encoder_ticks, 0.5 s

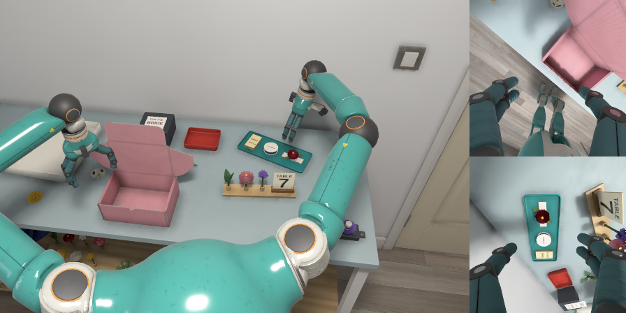R joints 114 73 -100 57 -62 79 44, 621 -422 165, 10 13 -99, -77 64 1, 96, tips 0 -58 146, 12 54 147, -12 54 147. L joints 114 75 -70 104 -74 97 -15, 483 224 246, 4 -2 -100, 32 -95 3, 95, tips 0 58 146, 12 -54 147, -12 -54 147. Torso joints 427. Base. Camera -336 1 1068, 68 -15 -71, -22 -97 0
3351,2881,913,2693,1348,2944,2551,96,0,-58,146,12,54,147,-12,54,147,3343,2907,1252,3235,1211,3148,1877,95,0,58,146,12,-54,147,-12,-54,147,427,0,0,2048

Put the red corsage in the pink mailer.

3277,2851,932,2647,1363,2896,2450,69,0,-44,146,12,40,147,-12,40,147,3348,2828,1222,2978,1161,3165,2003,63,0,44,146,12,-33,147,-12,-33,147,427,0,0,2048
